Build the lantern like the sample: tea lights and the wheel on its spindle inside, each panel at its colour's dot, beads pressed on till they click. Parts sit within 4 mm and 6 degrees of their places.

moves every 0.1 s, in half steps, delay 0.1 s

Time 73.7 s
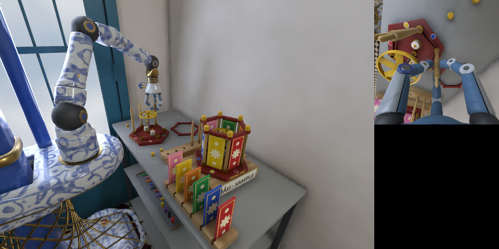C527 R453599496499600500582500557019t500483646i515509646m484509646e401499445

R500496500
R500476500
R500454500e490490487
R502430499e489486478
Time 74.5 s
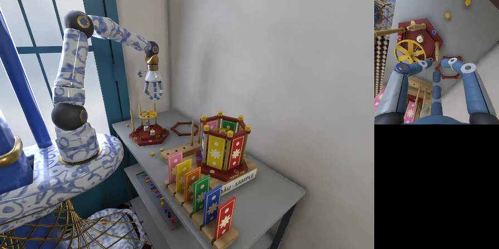C527 R455581494500600501582500558023t500481646i517510646m483510646e400495438

R575488436498494501500
R576500431499494498500
R573504428499496498500
R570506427500496500500
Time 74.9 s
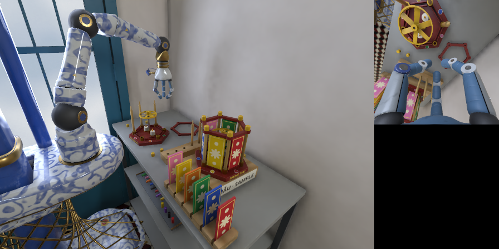C527 R471577481499600501579500561023t500481646i517510646m483510646e406494435

R572508426500496500500e532508499
R569510426499496498500e532510503
R568512427499496498500
R566514425
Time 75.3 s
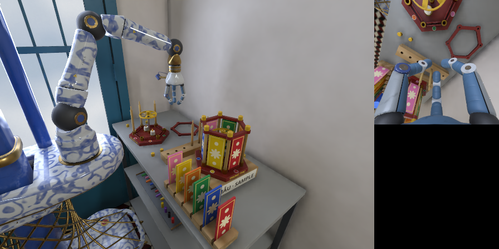C527 R485578466499600501578500563023t500481646i517510646m483510646e414496435

R566518425500498500500
R563520428
R557522432500498497500
R539520448
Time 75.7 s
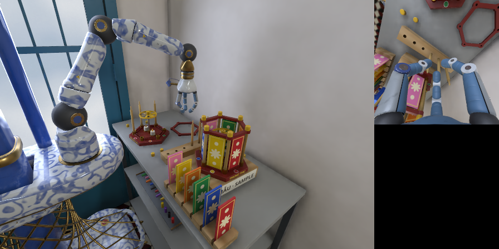C527 R500582450499600501576500565023t500481646i517510646m483510646e425499434

R523514468
R512508486
hold
hold
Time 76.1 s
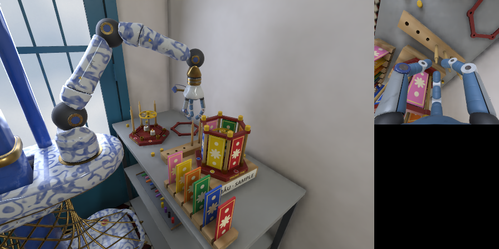C527 R508586440500600501576499565023t500481646i517510646m483510646e430501433

hold
hold
hold
R500516500500498500500
R500536500
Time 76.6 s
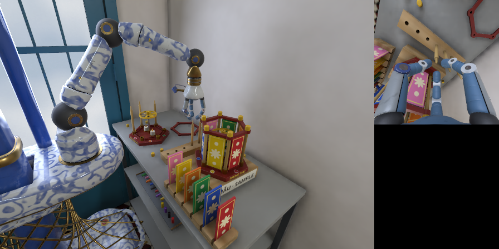C527 R508586440500600501576499565023t500481646i517510646m483510646e430501433

R500554500e510514517
R499562498
R500550500
R500534500t500501500i499499500m502499500
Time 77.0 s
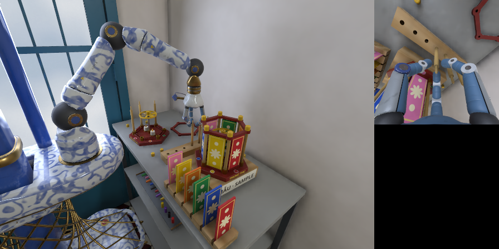C527 R508597440500600501575499566023t500481646i517510646m483510646e432504436

R500518500t500504500i497498500m504498500
Rm504498500
R500502500t500504500i497498500m504497500
R500500500t500504500i497498500m504497500
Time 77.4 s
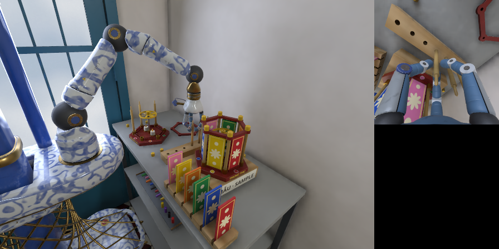C527 R508602440500600501575499566017t500484646i515508646m486508646e434505436

Ri497498500m504497500
Rt500504500i496498500
R500496500t500499500i499500500m501500499
R500480500t500505497i493496496m508496495
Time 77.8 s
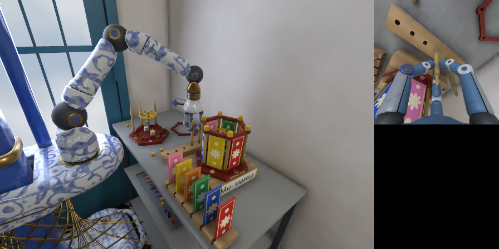C527 R508602440500600501575499566010t500487646i512507646m489506647e434505436

R499462498t500511494i486492491m516491490
R497450500t500515492i482489487m519489487
R493446500i482490488m518490488
R466452508500496500500
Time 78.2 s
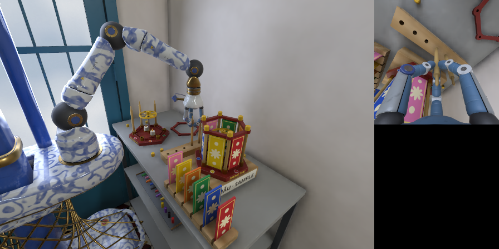C527 R508596439501600501575499566007t500489645i511506645m491505645e431503435

R438464517498492501500i483490489
R416480521498490501500
R405492524500488500500
R401498524501488502500
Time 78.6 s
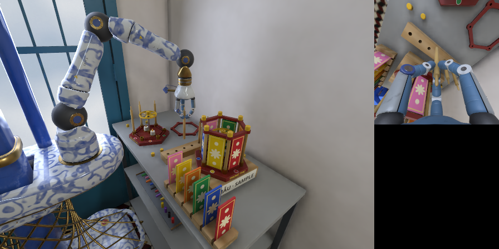C527 R498587442501600500573499569006t500489645i510506645m491505645e420496430

R399502526500488503500
R401506524498488501500
R399506526500488503500
R401506524500488503500
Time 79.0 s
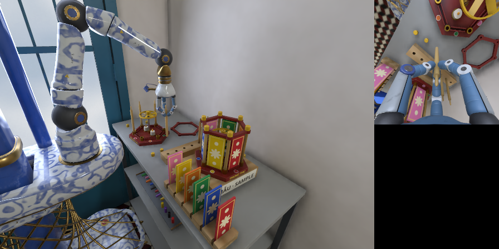C527 R476587448501600501566499575006t500489645i510506645m491505645e406488418

R402508526500490503500
R405510524501492502500
R413512520501492502500
R434510515500494503500
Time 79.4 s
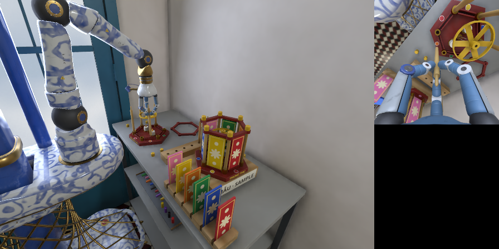C527 R451589454500600501559499581006t500489645i510506645m491505645e399486404

R456508508498496501500
R480504503
R496500501501500502500
hold
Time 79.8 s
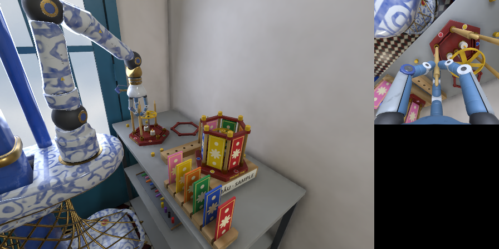C527 R441591455500600500556500583006t500489645i510506645m491505645e398486400

R500500500
hold
hold
R502510499m517489489
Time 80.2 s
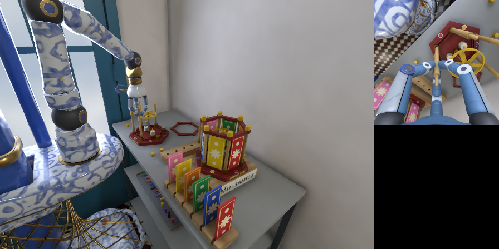C527 R440591455499600501556500583006t500489645i510506645m491505645e398486400

R502520496
R502524496
R502520499
R500512500
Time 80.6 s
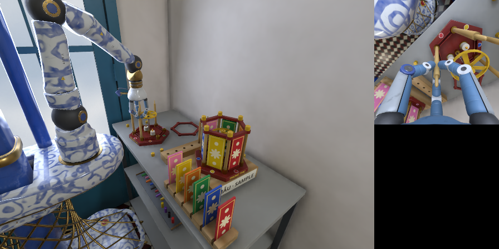C527 R441595455500600501556500583006t500489645i510506645m491505645e398486402

hold
R499510498
hold
R500508500
R500500500
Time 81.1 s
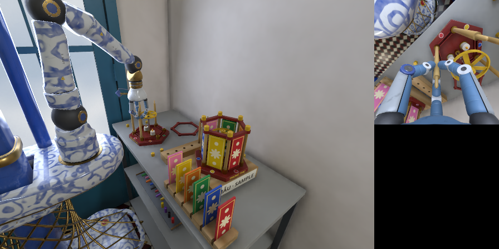C527 R441595455500600501556500583006t500489645i510505645m491505646e398486403

R499490498
R500484500
R500482500
R500488500
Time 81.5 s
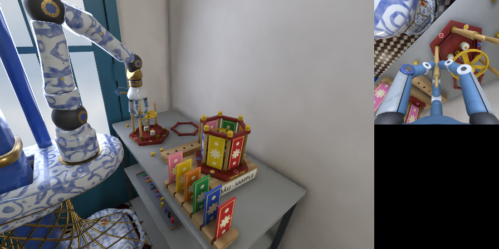C527 R441593455499600501556500583006t500489645i510506645m491505646e398486401

Rt500514492i484490490
hold
hold
R503508500
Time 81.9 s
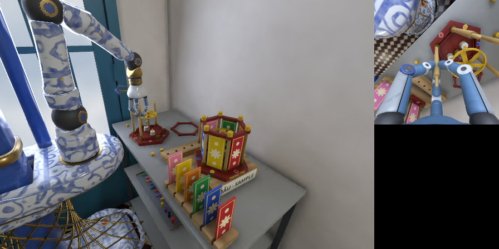C527 R441591455499600501556500583006t500489645i510506645m491505646e398486400

R503518500
R503520500
R502516499
R500510500
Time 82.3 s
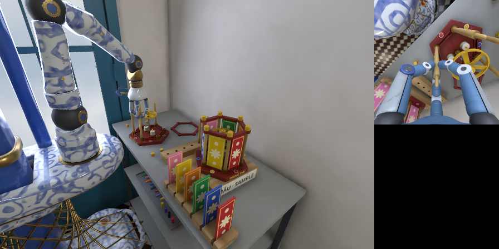C527 R441594455499600500556500583006t500489645i510505645m491505646e398486403

hold
hold
hold
R497508500
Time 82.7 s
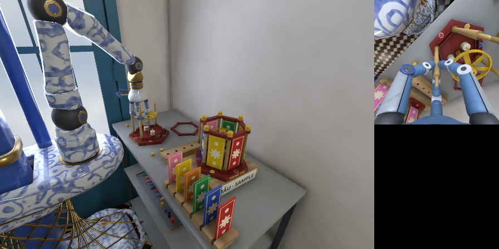C527 R441596455499600501556500583006t500489645i510505645m491505646e398486404

R494516502t500511495i488492493m513492492
R496514501t500504498i496497498m505497498
R498506501t500499500i500501500m499500500
Ri501501500m499501500
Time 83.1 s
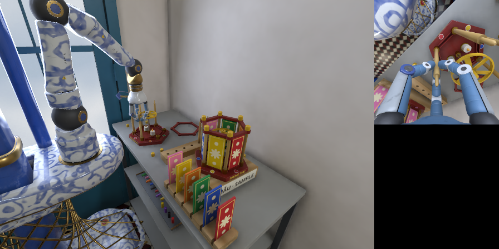C527 R440599455500600500556500583008t500488646i511506646m490505646e399486405

R500500500t500499499i501501499m499501499
Rt500498499i502501499m498501499
Rt500495500i504502500m494503500
Rt500494501i505503501m494504501
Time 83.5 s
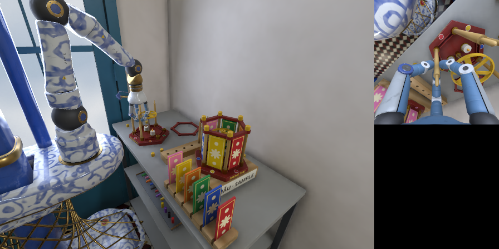C527 R440599455500600501556500583011t500486645i512507645m489506646e399486406

Rt500496501i503502501
Ri502501501
R500496500
R502478499
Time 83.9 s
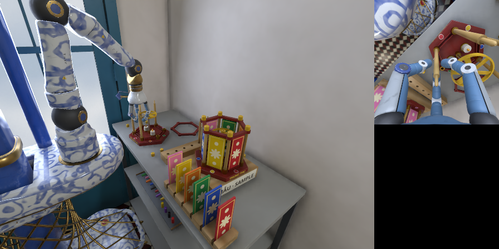C527 R440599455499600501556500583023t500481646i517509646m483510647e399486406

R502454499
R502432499e497500450
R506420498e500502450
R530432497500502500500
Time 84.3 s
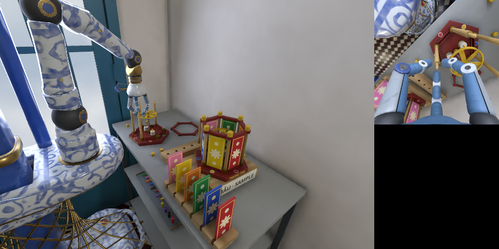C527 R441587455499600501556500583023t500481646i517510646m483510647e398486398

R559448496
R584470495498504501500
R596486491
R600496490499504498500
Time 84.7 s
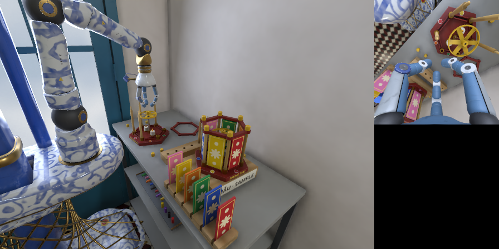C527 R455577454499600501558500582023t500481646i517510646m483510647e399486400

R600500487499504498500
R600504487499504498500
R602506489500504497500
R600508487502504499500
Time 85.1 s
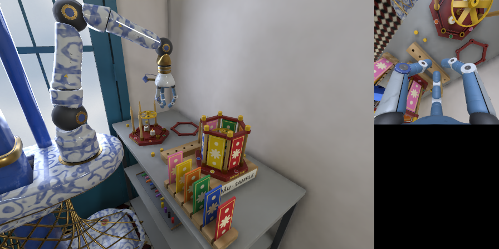C527 R478577451499600500560501580023t500481646i517510646m483510647e405489419

R599510486502504499500
R599514486500504497500
R598518487500504497500
R593524488500504497500
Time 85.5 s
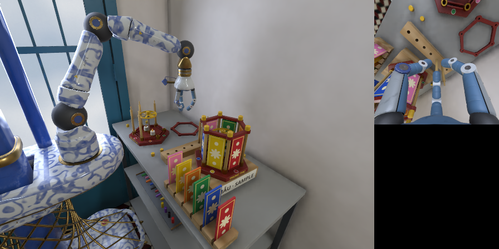C527 R500580448499600500562500578023t500481646i517510646m483510647e420497432

R583528488500504497500
R561526492
R539520496502502499500
R519510498
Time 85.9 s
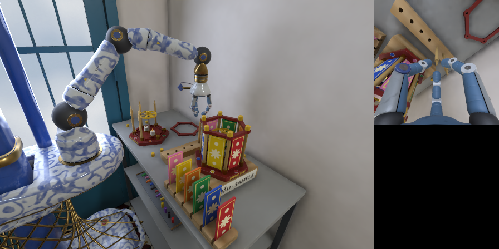C527 R516585446499600500564500577023t500481646i517510646m483510647e436507437

R506502498
hold
hold
R498518501
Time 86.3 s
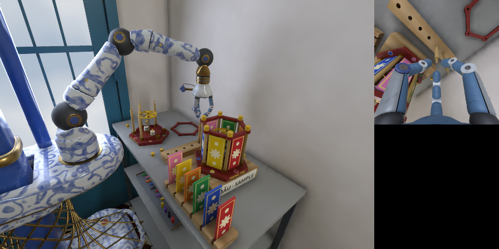C527 R517586446500600501564500576023t500481646i517510646m483510647e438509437

R497538500e500510513
R500554500
R502562499
R500552500
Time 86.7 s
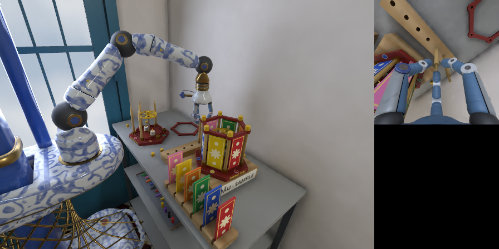C527 R517593446500600501564499576023t500481646i517510646m483510647e439511439

R500534500t500502500i498499500m502499500
R499518498t500504500i496498500m504498500
R500506500
Rt500504500i496498500m504497500
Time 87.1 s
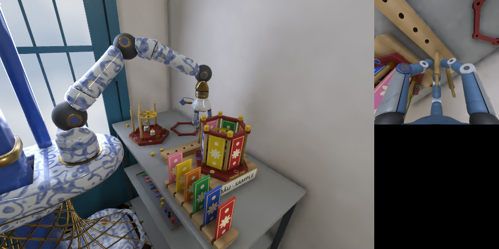C527 R517602446500600501565500576018t500483646i515508646m485509647e440513440

Rt500504500i496498500m504497500
R500500500t500504500i496498500m504497500
Rt500500501i499500499m501500499
R500496500t500505497i492495495m508496495
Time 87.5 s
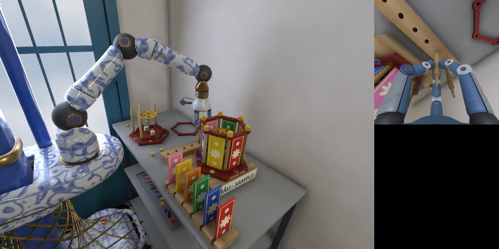C527 R517602446500600501565499576010t500487646i511507647m489506647e440513440

R499480498t500511493i485491490m515492490
R499460498t500515491i481489487m519489487
R500448500i482490488m518490488
R494448505t500513493i483490489
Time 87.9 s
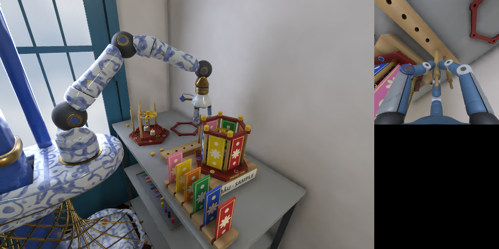C527 R517596446500600501565499576006t500489645i510505645m490505645e439511439

R470458523
R444470539500498500500
R425484554500496500500e437468512
R417494560500496500500
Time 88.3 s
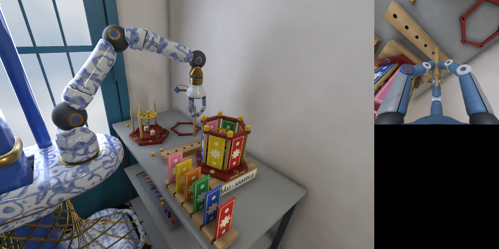C527 R511588451500600501564499577006t500489645i510505645m490505645e432506438

R414500562498496501500
R412502563498496501500
R412504563500496500500
R412506563501496502500
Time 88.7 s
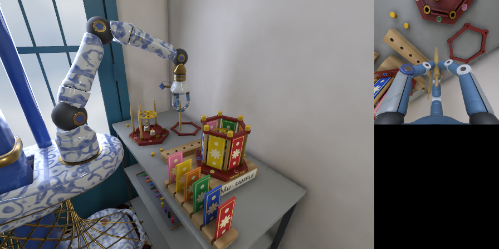C527 R489588466501600500561499579006t500489645i510505645m490505645e418500439

R416508558500496503500
R422508553500496503500
R440508540e470496503
R460508527
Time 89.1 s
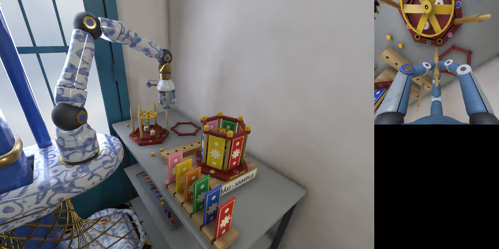C527 R471590478500600500559500581006t500489645i510505645m490505645e408496438

R481504514
hold
R502500499
Rm517490489
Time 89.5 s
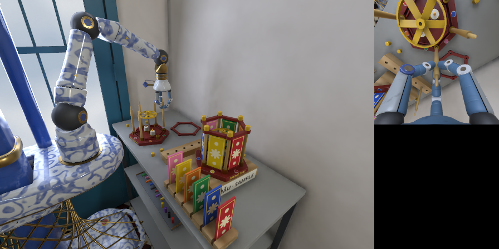C527 R467591481500600500559500581006t500489645i510505645m490505645e405496439

R500502500
R502510499
R502520499
R502524499
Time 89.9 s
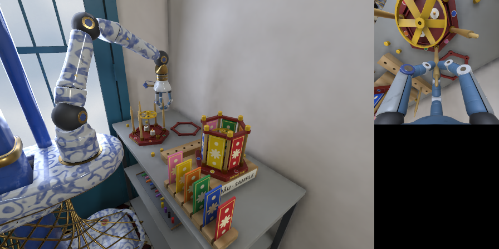C527 R468592481499600501559500581006t500489645i510505645m490505645e405496439

R500522500
R500512500
hold
R500500500
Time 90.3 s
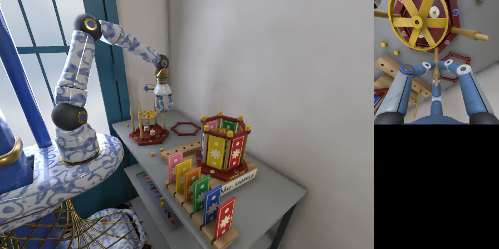C527 R468596481499600500559500581006t500489645i510505645m490505645e406498441

hold
hold
R498508501
R497514500t500511494i487493492m513492492
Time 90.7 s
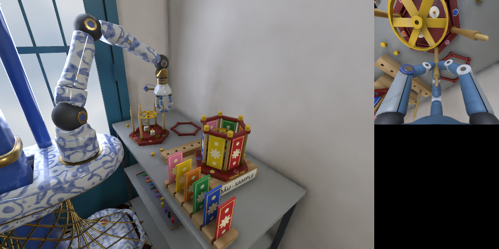C527 R468596481499600501559500581006t500489645i510505645m490505645e406498441

R499512498t500504498i495497498m504497498
R499506498t500499500i501500500m499500500
Rt500499500i501500500m499501500
Rt500498500i501501500m499501500
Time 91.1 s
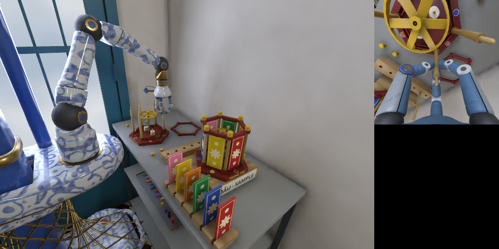C527 R467599481500600501559500581009t500487646i511506646m489506646e407498442

R500500500t500498500i502501500m498501500
Rt500496499i503502499m497502499
Rt500497500i503502500m497502500
Rt500497501i504502501m497502501
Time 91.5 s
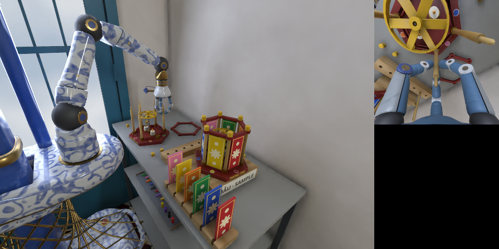C527 R467599481499600500559500581014t500485645i513507645m487507645e407498442

Rt500498501i503502501m497502501
R500496500t500498501
R500478500
R502454499i501501500
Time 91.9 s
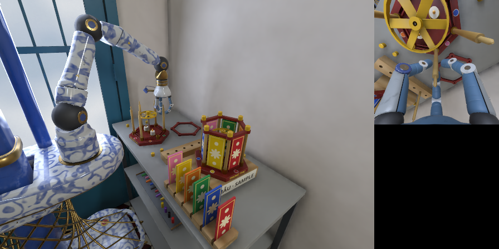C527 R467598481499600501559500581021t500481646i516509646m484509646e406498442

R502430499t500499500
R505418496500504500500
R529426488500514500500
R556446478498522501500
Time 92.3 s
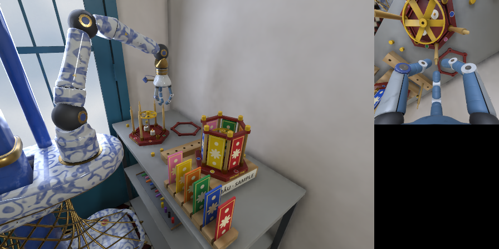C527 R468585480500600501560500580023t500480646i517510646m483509646e405495436

R577468470498530501500e531518524
R587486462500534500500e540524530
R590496457500536500500
R591504454500536500500
